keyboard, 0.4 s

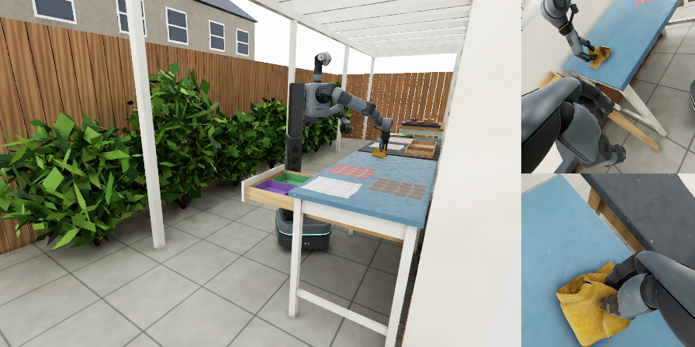R 982 442 2165, -22 85 -48, 35 53 77, 6, tips 17 46 123, 25 68 125, 6 70 124, -14 63 121. L 791 353 2571, -2 100 -1, -47 0 88, 52, tips 17 -13 124, 27 -81 125, 6 -81 124, -16 -81 121. Base. Camera 1297, 0 29 96, 100 -1 0

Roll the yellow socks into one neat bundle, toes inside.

R> d2 f6 w5 k3 q3 j1 z25 thumb -2 -42 10 index 2 18 4 middle 0 9 2 ring -1 10 0
